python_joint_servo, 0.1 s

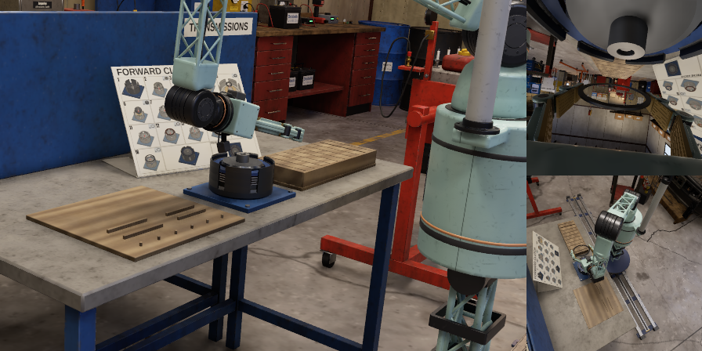R joints -42 62 113 -47 77 -3, 530 127 141, -1 -96 -28, 100 -1 0, 145. Torso joints 241. Camera -522 1673 535, 55 -79 -27, -81 -59 8
arm.servo_j([-0.733, 1.087, 1.981, -0.817, 1.338, -0.061])
arm.gripper.move(0.145)
torso.move(0.241)

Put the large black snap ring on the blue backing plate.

arm.servo_j([-0.797, 1.189, 1.844, -0.770, 1.526, -0.081])
arm.gripper.move(0.137)
